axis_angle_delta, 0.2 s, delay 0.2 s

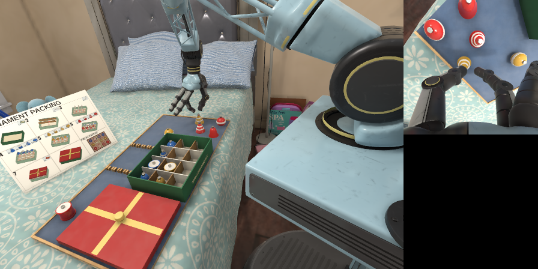R 755 -170 113, 1 8 -100, 26 96 8, 15, tips 0 -20 176, 30 124 157, 0 18 178, -30 124 157. Base. Camera 9 462 570, 64 -55 -54, -70 -70 -12

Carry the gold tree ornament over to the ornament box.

position: 1.2 -2.0 -0.9; rotation: -0.81 -0.46 0.37 1.1; gripper: 1.5; thumb: 0.0 -0.1 0.0; index: 0.0 0.1 -0.1; middle: 0.0 0.0 0.0; ring: 0.0 0.0 0.0
base: 0.0 0.0 0.0
